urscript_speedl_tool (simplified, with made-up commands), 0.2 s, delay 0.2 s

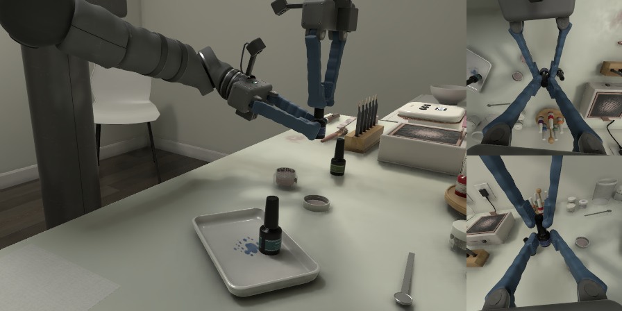R 152 163 682, 83 34 -45, -48 1 -88, 26. L 159 111 678, 0 100 -1, 68 1 74, 12. Camera 264, 1 31 95, 100 -2 0

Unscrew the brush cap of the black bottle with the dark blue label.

right: speedl(in_tool([0.000, 0.000, 0.000, 0.00, 0.00, 0.00]), a=5)
right: rq_move(255)
left: speedl(in_tool([0.000, 0.000, -0.002, 0.01, -0.03, -1.86]), a=5)
left: rq_move(255)
